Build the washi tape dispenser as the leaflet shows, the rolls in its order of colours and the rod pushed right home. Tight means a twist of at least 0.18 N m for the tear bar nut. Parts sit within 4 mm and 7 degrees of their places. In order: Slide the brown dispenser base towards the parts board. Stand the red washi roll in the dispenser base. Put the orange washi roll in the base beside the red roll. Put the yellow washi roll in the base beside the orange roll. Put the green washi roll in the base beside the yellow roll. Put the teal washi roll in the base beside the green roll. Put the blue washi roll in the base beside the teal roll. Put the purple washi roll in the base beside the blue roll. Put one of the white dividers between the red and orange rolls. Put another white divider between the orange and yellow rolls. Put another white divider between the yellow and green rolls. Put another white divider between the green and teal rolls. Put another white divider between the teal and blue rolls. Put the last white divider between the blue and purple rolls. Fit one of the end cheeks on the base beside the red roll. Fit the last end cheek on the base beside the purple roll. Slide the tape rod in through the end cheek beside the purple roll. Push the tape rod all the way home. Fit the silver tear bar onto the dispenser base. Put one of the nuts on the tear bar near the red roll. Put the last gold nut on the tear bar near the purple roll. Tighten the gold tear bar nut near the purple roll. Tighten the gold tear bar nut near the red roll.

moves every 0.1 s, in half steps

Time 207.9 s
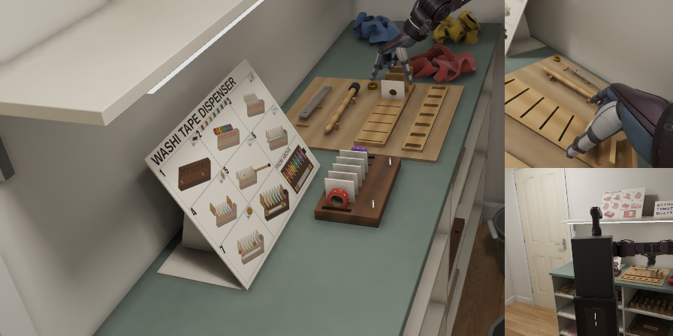C532 R568672611489597477409499542057t512492604i513584605m506537562r492534555l482533550e655609627

R520500544
R510500519
hold
hold
hold
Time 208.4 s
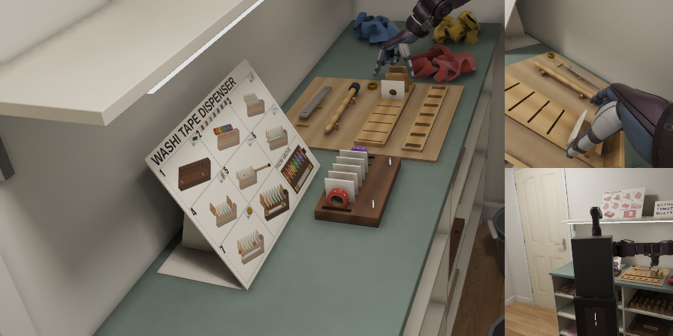C532 R569672616489597477409499542057t512492604i513584605m506537562r492534555l482533550e659609627

hold
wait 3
R500534500t500514501i500490500
R500562500500500498500i500489500
R500548498t500512500
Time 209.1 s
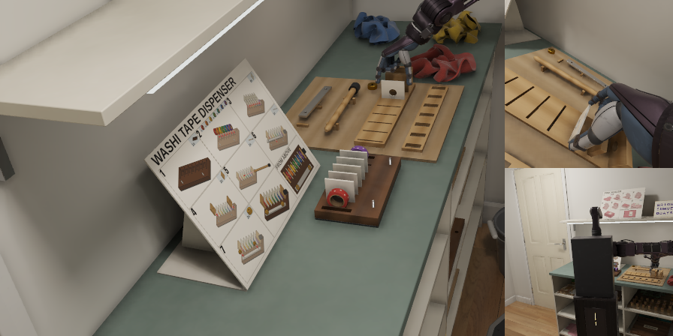C532 R569679616489597477409500542042t513502605i513576606m506537562r492534555l482533550e657610627

hold
Rt500501500i500498500
Rt500506501i500491501m500500497r500500498l501500498
Rt501511500i501487500
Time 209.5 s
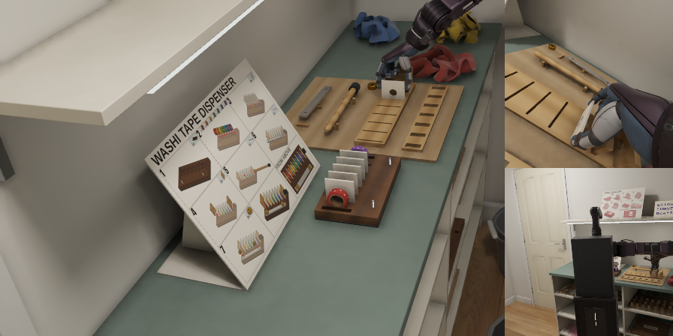C532 R570681616490597477409500542039t513504605i513574606m506537561r492534555l482533550e656611627

Rr500500497
Rt501513499i501487499m500500497l501500498
Rt500514499i500486499r500500498
Rm500500497r500500498l500500498
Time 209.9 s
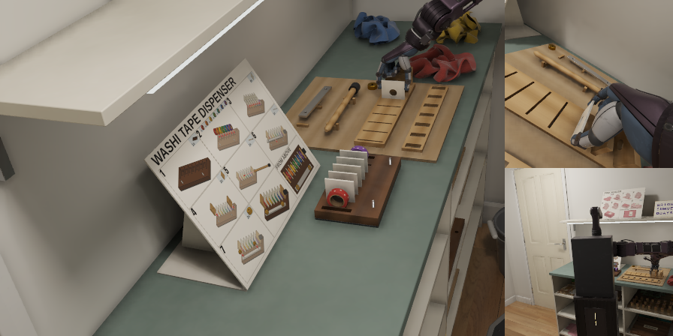C532 R569681616490597477409500542037t513505605i513573606m506537557r492533552l483533547e656611627

Rm500500497r500500498l500500498
R499496498
R499490498m500500498r500500498l500500498
R500482498
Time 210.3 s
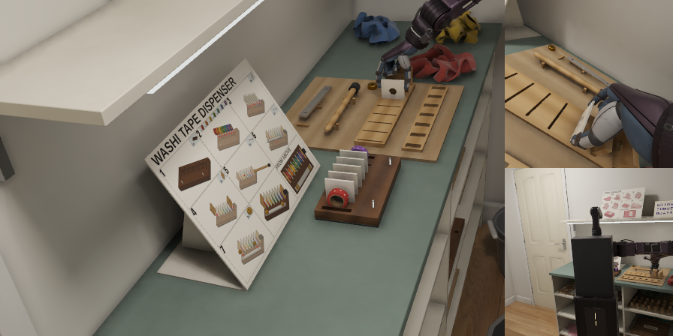C532 R569680616490597477409500542037t512505605i512573606m506537554r492533550l482533544e656610627

R499476496m500501498r500501498l500501499
R493480486
R487484470500500502500
R475482444499500504500
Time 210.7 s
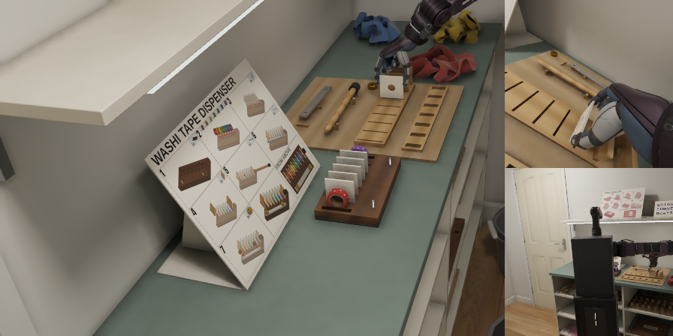C532 R567675611489597477409499542038t512505605i512573606m506538553r492534548l482534544e656610627

R464478423501498504500r499501499l500501499
R458474413501498504500
R457472409501498504500e432490493
R457472409501498504500e426482489
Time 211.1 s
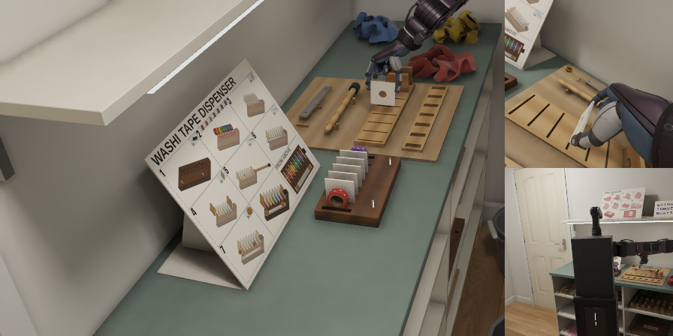C532 R558670593486596477409496541038t512505605i512573606m506538553r491535547l482535543e644609626

R457470409500498506500
R458472407i502487499r500501499
R458472407499498504500
R457472409499498506500
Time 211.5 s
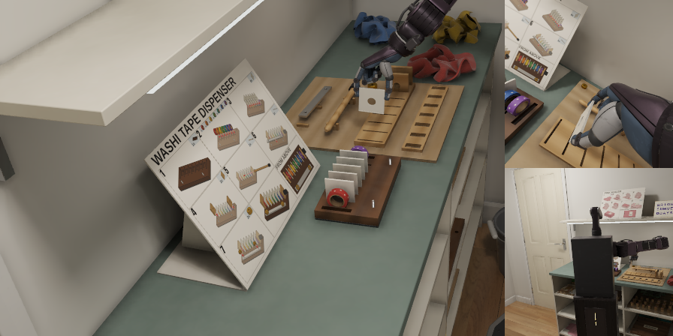C532 R549664573483596477409493540038t512505605i513573605m506538553r491536547l482535543e627607621

R457472409500498506500
R457472409500498506500e420488450
R459472409
R459472411501498504500
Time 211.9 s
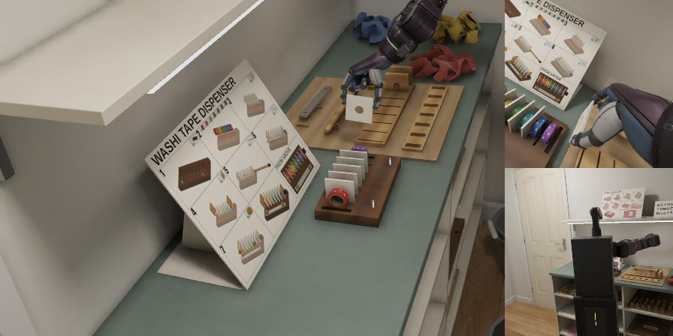C532 R539658553480595477408490539038t512505605i513573605m506538553r491536547l482535543e609605611

R464480416500498506500
R475508438
R486542465e471522470
R493570486
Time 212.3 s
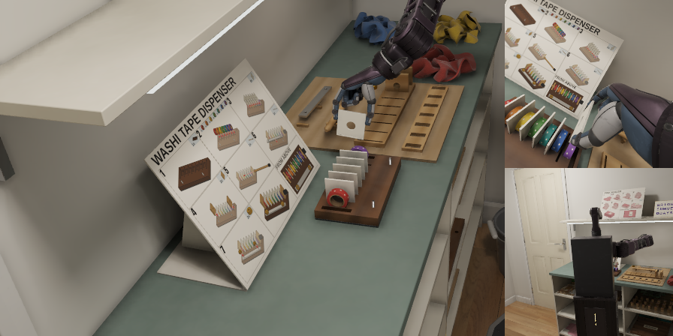C532 R534662542478595477408488538038t512505605i513573605m506538553r491536547l482535543e599607602

R500584494
R502570499
R504546499
R502520499
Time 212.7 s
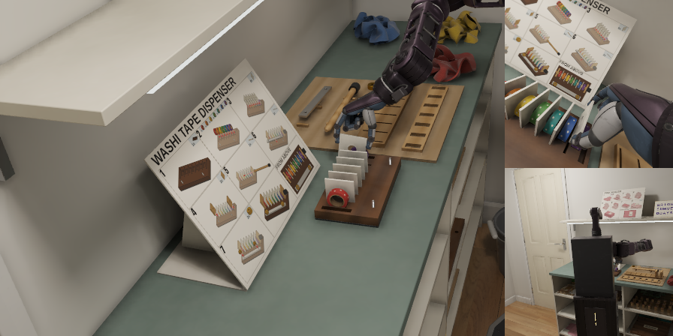C532 R534676542478595477408488538038t512505605i513573605m506538553r491536547l482535543e598617600

hold
hold
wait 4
R503500497500502500500
R505500497500504500500
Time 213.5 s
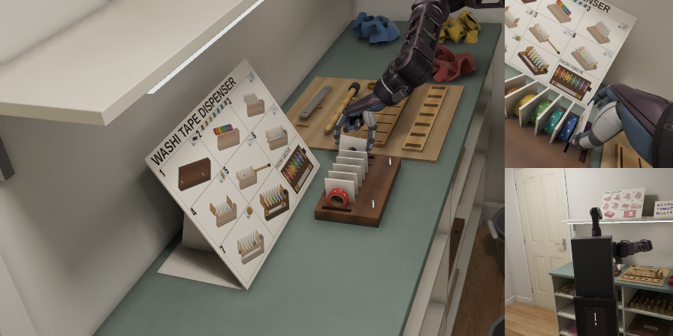C532 R534676542477595477409488539038t512505605i513573605m506538553r491536547l482535543e598617600

R507500496e499496498
R507500496
R507502496
R509502498t502514499i500487499
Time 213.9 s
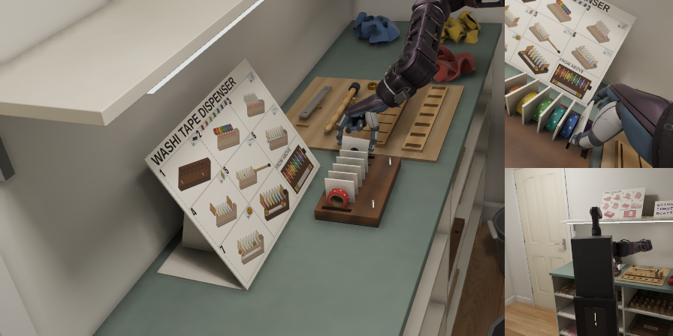C532 R535676542477595477409488540038t512505605i513573605m506538553r491536547l482535543e598617599

R509500498
R507500496
R508500494
R506500493
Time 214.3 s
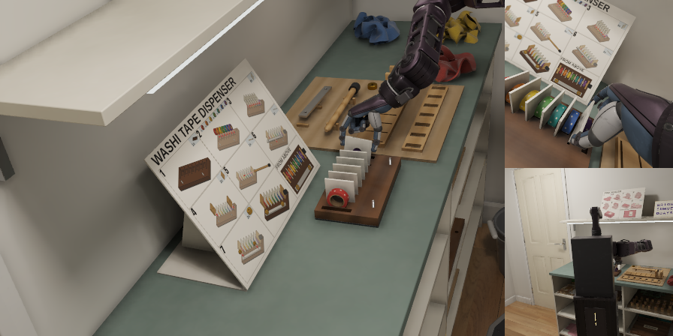C532 R537677541477595477409488540038t514505605i513573605m506538553r491536547l482535543e598617600

R503500495502502499500
R503502495503502495500
R500502494502500490500
R495504497502500486500t500513500
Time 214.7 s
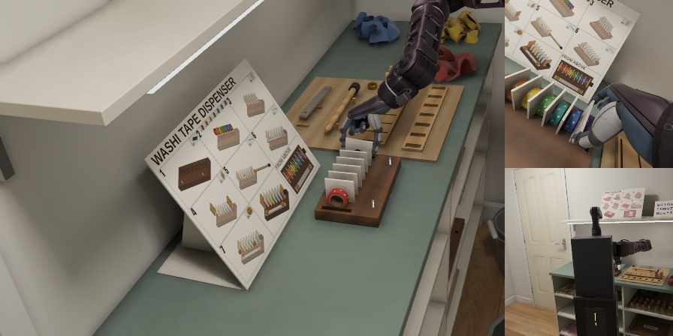C532 R537677541482596479409492540038t513506605i513573605m506538553r491536547l482535543e597617598

R494506499500500485500
R494506499497500487500
R496506499496500491500
R498508500
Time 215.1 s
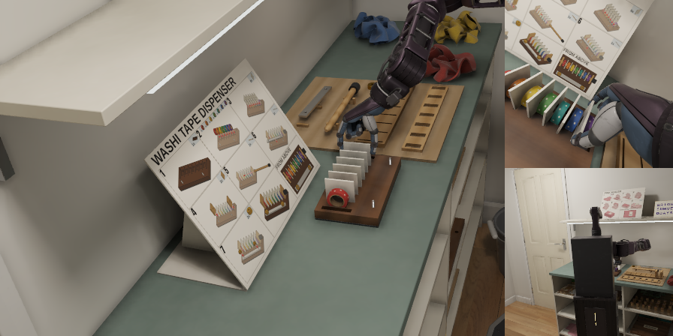C532 R535679541490597477408500540038t512505605i513573605m506538553r491536547l482535543e596616597

R502508500
R502504499
hold
hold
Rt500508500i500493500
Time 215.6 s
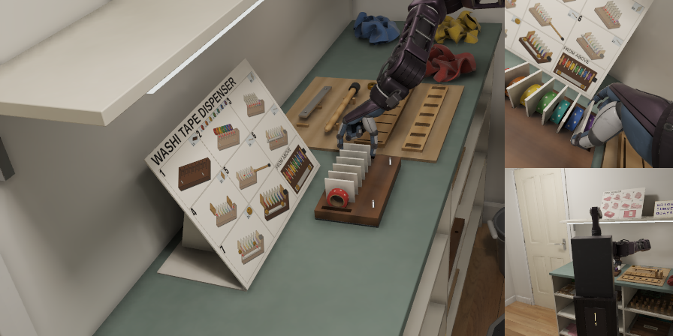C532 R535680541490597477408500540038t513505605i513573605m506538553r491536547l482535543e596617597

R502498499t500501500i500499500
Rt500498500i500502500
R502496500t500496500i500504500
R509496513t500491500i500510500m500499502r500500501l500500501
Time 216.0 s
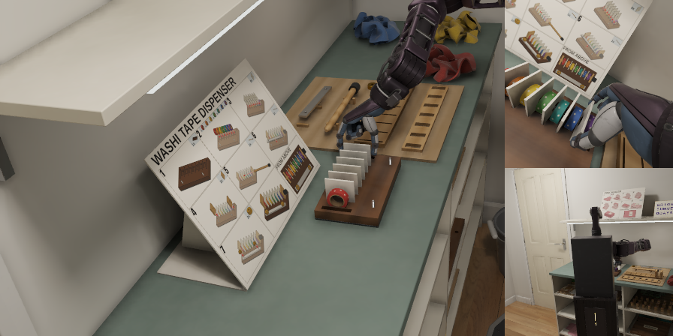C532 R536680541490597477408500540043t512502605i513576605m506538553r491536547l482535543e596617597

R517496531t500488499i500513499m500499505r500499503l500499503e518486525
R530494561t500492499i500509499m500498506r500498506
R540490585500502500500i500503499m500499506l501499504
R546490594i500499500m500500505r500500503l500500503
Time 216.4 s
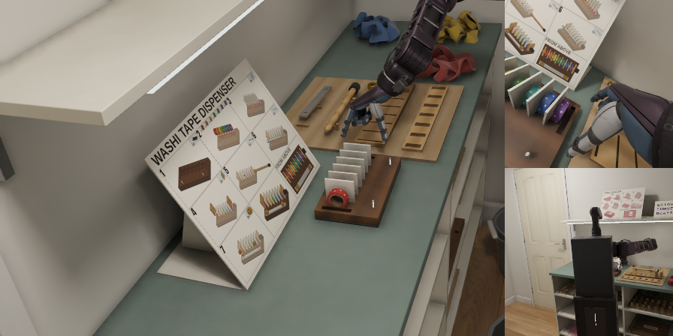C532 R543678556490597477409500541057t512492604i513587604m506536560r491534552l482534547e605614607

R547490599r500501503
R547490599r500500502l500500501e590482560
R549490599l500500501e594478553
R549490599500502500500r500500501
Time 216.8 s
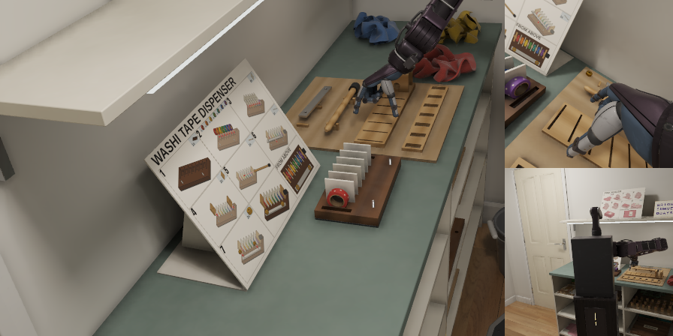C532 R553676578490597477409500541057t512492604i513586604m506537562r492534555l482534549e624611620

R547490599r500500501
R547490599
R547490599
R547490599
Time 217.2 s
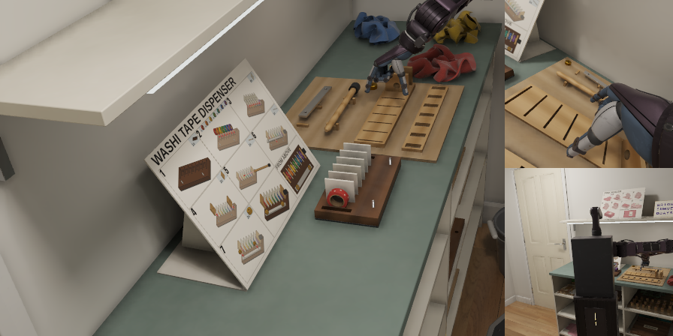C532 R563674600489597476409500542057t512492604i513586604m506537562r492534555l481534549e645610627

R547490599502502500500
R547490599
R542492593
R532494568
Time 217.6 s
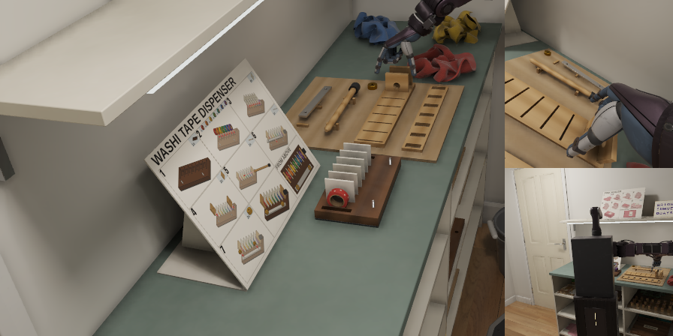C532 R573673621489597477410500543057t512492604i513586604m506537562r492534555l481534549e662610627

R522496545
R509498521
R501498504500500500500
hold
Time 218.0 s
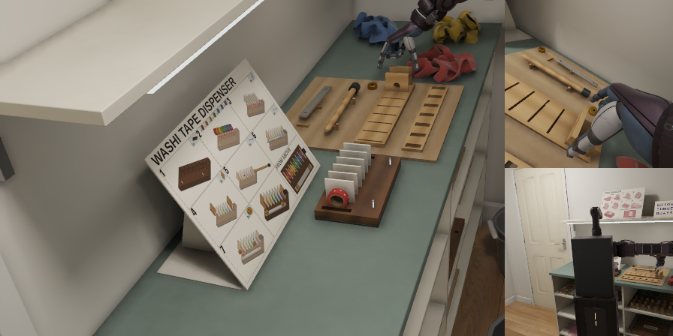C532 R574672626489597477409500542057t512492604i513586604m506537562r492534555l481534549e665610627

hold
R501500496
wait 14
R496532499t500502501i500498501l501499501
R494560499t500514501i500485501
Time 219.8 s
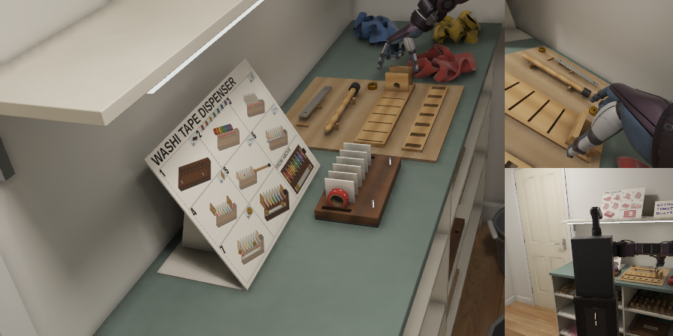C532 R574675625489597477409500542057t512492604i513586605m506537562r492534555l482534549e664610627

R496546499
R498516500
Ri500502499
Rt500504500i500494500r500500499
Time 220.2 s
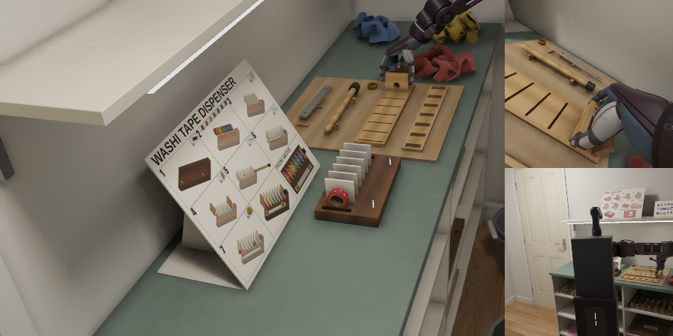C532 R574681626489597477409500542039t512504605i513574605m506537562r492534556l482533550e661610627

Rt501512501i501484500m500500497r500500497l500500498
Rt501519499i502477498
Rt501520499l501500498
Rt501523498i501478497m500500497r500500498l501500498
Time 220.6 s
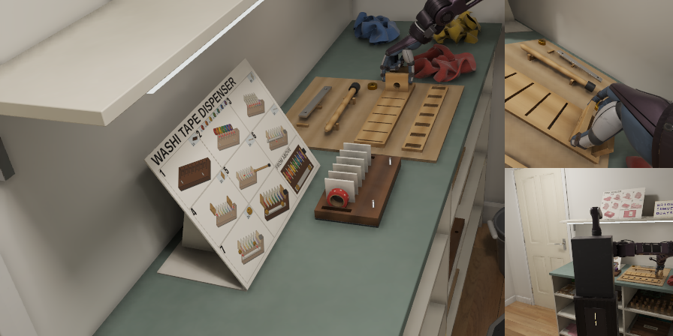C532 R574681626489597477409500542037t512504605i513571606m506537559r492534553l482533548e661610627

R501496496i501478497r500500498
R500490498m500500497r500500498l500500498
R500482498m500500497r500500498l500500498
R501474496
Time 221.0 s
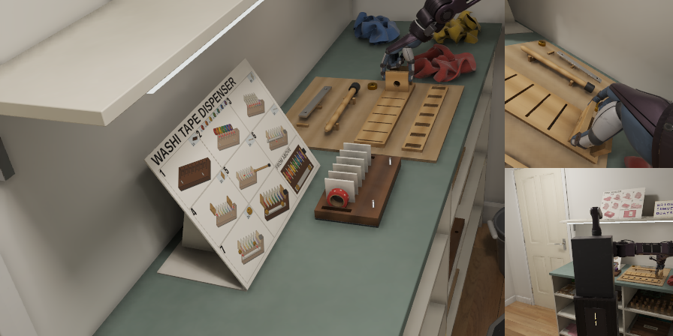C532 R574679626489597477409500542037t512505605i512571605m506537556r492534551l482533545e662610627

R500468494m500500498r500500498l500501498
R493468486
R479474460
R468482430500498502500m500501499r500501499l500501499
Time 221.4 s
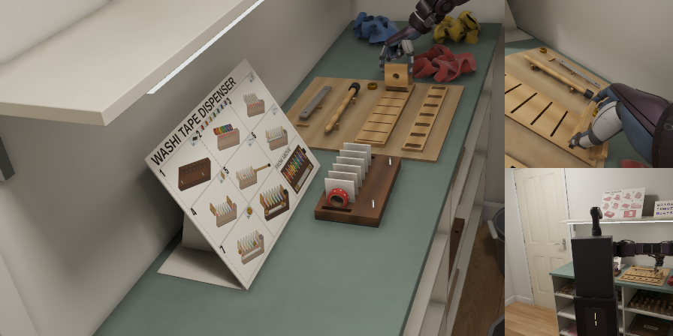C532 R572673622489597477409500543037t512505605i512571605m506537554r492534549l482534544e662610627

R459484411
R456484404501498502500
R457484400501500504500
R457486400499500504500r500501499
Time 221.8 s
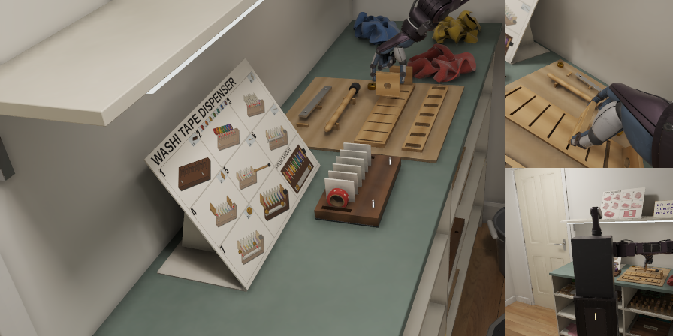C532 R563669602487596477409497542037t512505605i512571605m506538553r492535548l482535543e651610627

R457486402499498504500
R456484400e409482483
R455484402500500502500e405478476
R455482402501500504500e407486468
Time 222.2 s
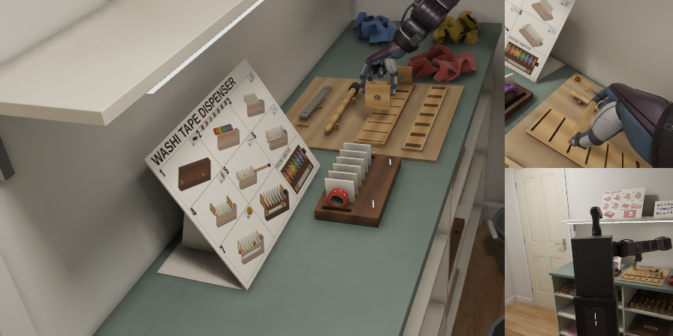C532 R553666581485596477409495541037t512505605i512571605m506538553r492535547l482535543e632607623

R457486400501498504500e412496463
R457484402e412496455
R457486400500498502500e411498444
R457484400499498504500e415498437
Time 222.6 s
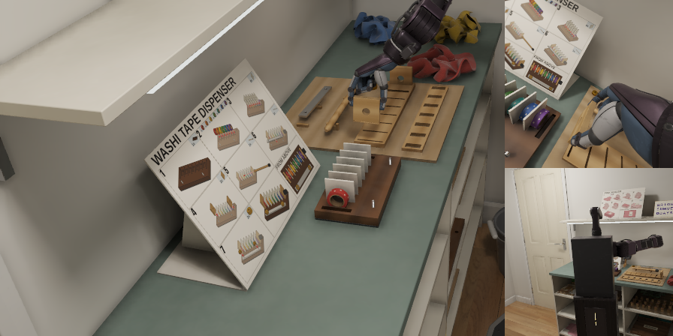C532 R543663560483596477409493540037t512505605i512571605m506538553r492535547l482535543e612606613

R457484400e420498432
R457484402501500504500e426498427
R457484402501500504500e433500425
R457482400499498504500t500522498r499501499e438496418
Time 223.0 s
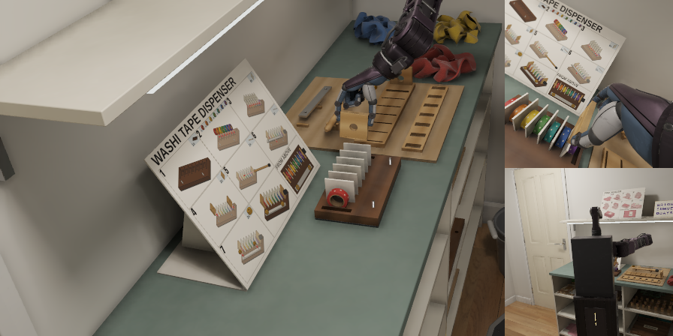C532 R533660538481595477409491540037t512505605i512571605m506538553r492535547l482535543e596606598

R459484401499498504500e445494416
R459484403501500504500
R459482403501500504500
R459488403499498504500
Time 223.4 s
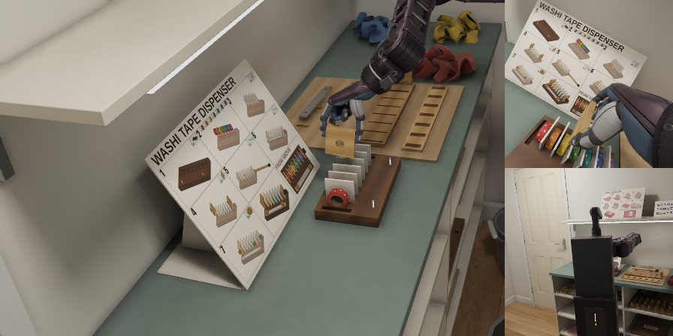C532 R524657517479595477409489539037t512505605i512571605m506538553r491536547l482535543e585605578

R463510412499498504500e472514414
R471538429501500504500e483528423
R484568459501500504500e489544446
R495586486e500554477
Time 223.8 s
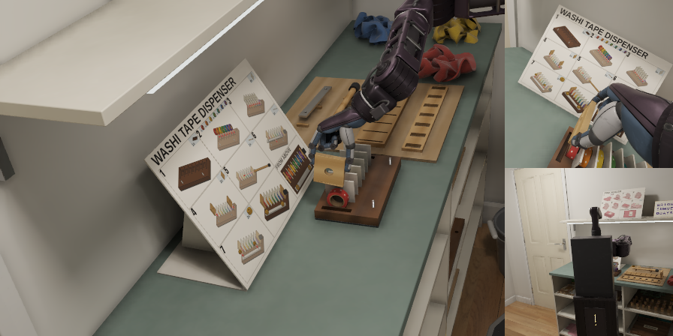C532 R517664502477595477409487539037t512505605i512571605m506538553r491536547l482535543e580611562

R500574500e502546490
R502550500
R502522499
hold
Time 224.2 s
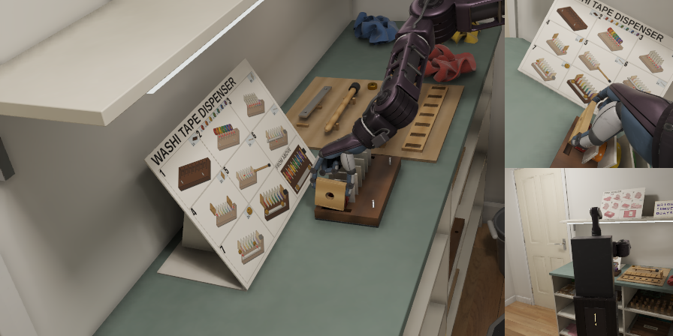C532 R517676502477594477409487538037t511505605i512571605m506538553r491536547l482535543e581618560

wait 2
R502500500
hold
R504500501
hold
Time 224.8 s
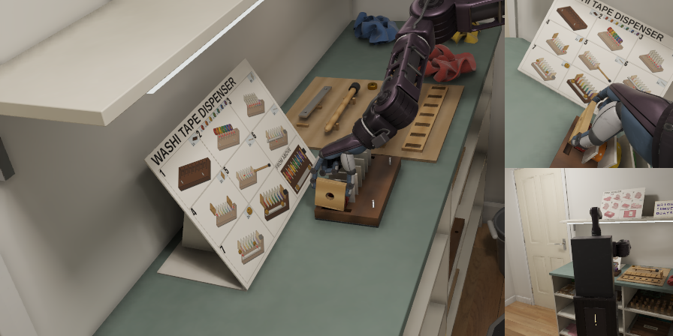C532 R517676502476594477409487538037t512505605i512571605m506538553r491536547l482535543e581618561

R502498500
hold
hold
hold
hold
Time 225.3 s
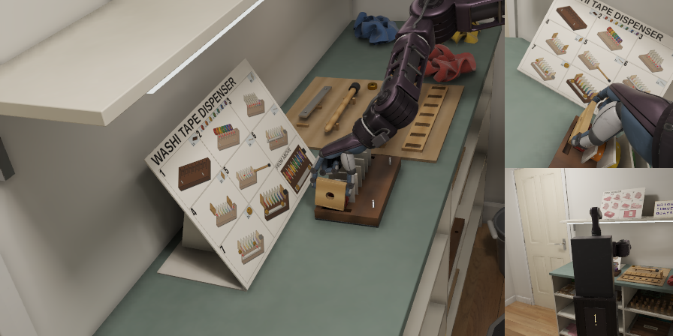C532 R517676503476594477409487538037t512505605i512571605m506538553r491536547l482535543e581618561

hold
hold
hold
R503498497
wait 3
R503496497
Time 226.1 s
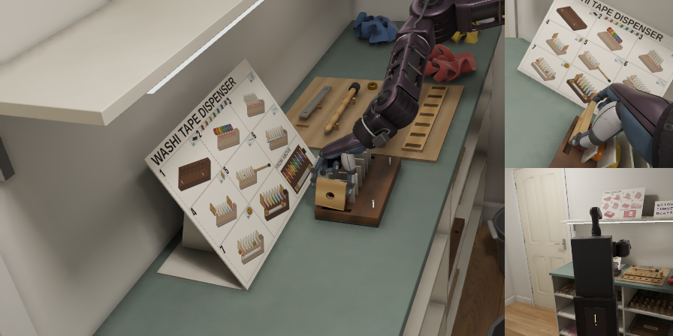C532 R517676502476594477409487538037t512505605i512571605m506538553r491536547l482535543e581618561

R503496495
R501494494502500499500
R501494494
hold
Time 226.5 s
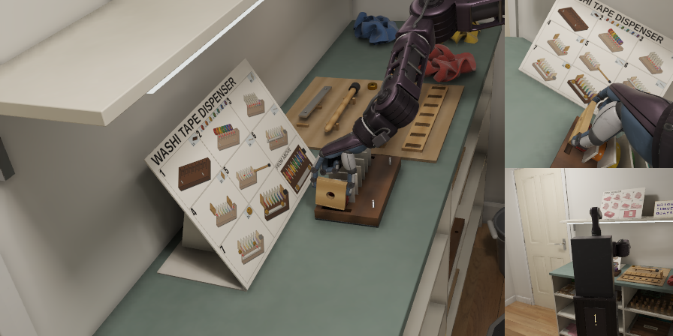C532 R517675502477595478409487538037t512505605i512571605m506538553r491536547l482535543e581618560

hold
R502498499
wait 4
R502500499500502500500
hold
R502498499
hold
hold
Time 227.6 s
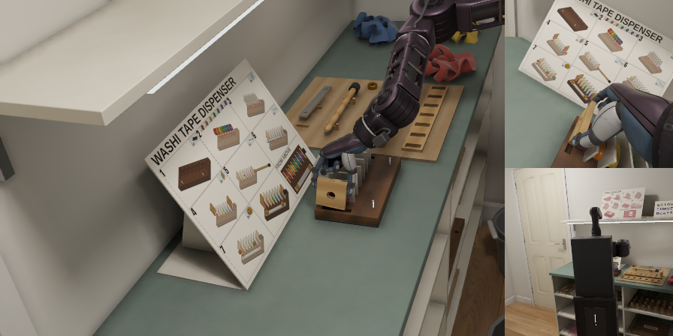C532 R517675502477595478409487539037t512505605i512571605m506538553r491536547l482535543e581618560

R502500500500500502500
R502502500
R504504499
R507502498
